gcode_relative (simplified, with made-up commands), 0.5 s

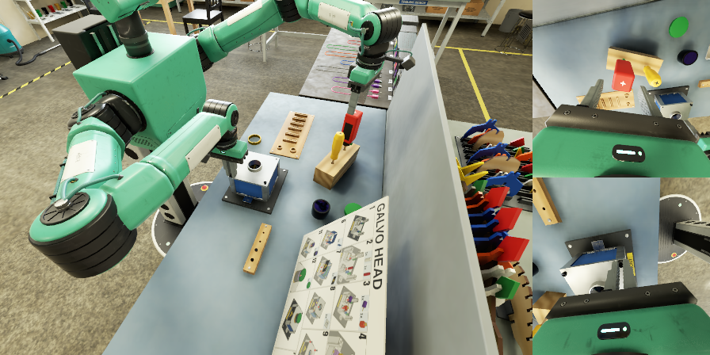R 381 -147 110, 0 0 -100, -100 0 0, 8. L 701 111 251, -1 1 -100, -33 -94 0, 65. Base. Camera 669 -586 666, -24 61 -75, 94 33 -3

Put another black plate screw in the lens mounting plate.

T1 G91 G1 X-0.1 Y0.3 Z0.6 A0.0 B0.0 C0.0 S22.9
